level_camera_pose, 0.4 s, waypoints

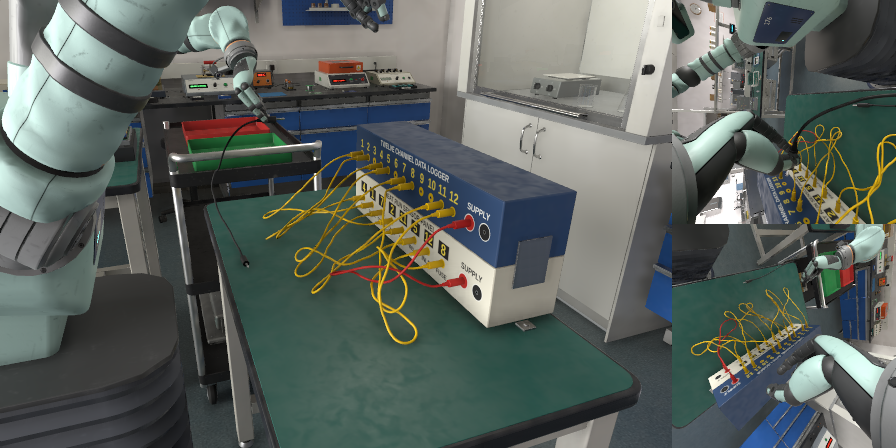R 53 6 693, 56 80 -21, -31 43 85, 9, tips 13 24 104, 13 54 105, 6 37 62. L -141 183 968, 52 85 -4, 7 0 100, 0, tips 15 -31 105, 13 -50 106, 6 -38 53. Base. Camera 458, 0 39 92, 100 1 0
R513501423556580479469543585009t500500500i500500500m500500500 L465546492552585496507500600000t500500500i500500500m500500500 B500500500

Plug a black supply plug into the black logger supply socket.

L470545470552585493510502600000t499484494i503518493
